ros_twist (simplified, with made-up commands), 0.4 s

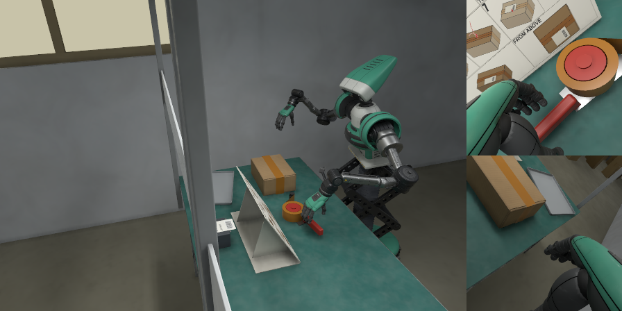R 437 -271 202, 1 0 -100, 82 57 1, 96, tips 15 -12 123, 20 103 125, 4 101 125, -12 105 122, -27 103 103. L 449 507 76, -20 -12 -97, -97 -11 21, 65, tips 16 -7 124, 21 -87 125, 4 -87 126, -12 -87 121, -28 -89 109. Base. Camera 832 1732 1021, -2 -89 -45, -100 4 -5

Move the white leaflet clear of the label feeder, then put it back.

right_twist: {linear: {x: 0.000, y: 0.000, z: 0.000}, angular: {x: 0.00, y: 0.00, z: 0.00}}
right_gripper: {position: 0.072}
right_thumb: {thumb_x: 0.000, thumb_y: 0.000, thumb_z: 0.000}
right_index: {index_x: -0.007, index_y: 0.002, index_z: -0.001}
right_middle: {middle_x: 0.007, middle_y: -0.107, middle_z: -0.119}
right_ring: {ring_x: 0.006, ring_y: -0.132, ring_z: -0.137}
right_little: {little_x: 0.016, little_y: -0.152, little_z: -0.098}
left_twist: {linear: {x: 0.000, y: 0.000, z: 0.000}, angular: {x: 0.00, y: 0.00, z: 0.00}}
left_gripper: {position: 0.066}
left_thumb: {thumb_x: 0.000, thumb_y: 0.000, thumb_z: 0.000}
left_index: {index_x: 0.000, index_y: 0.000, index_z: 0.000}
left_middle: {middle_x: 0.000, middle_y: 0.000, middle_z: 0.000}
left_ring: {ring_x: 0.000, ring_y: 0.000, ring_z: 0.000}
left_little: {little_x: 0.000, little_y: 0.000, little_z: 0.000}
cmd_vel: {linear: {x: 0.000, y: 0.000}, angular: {z: 0.000}}
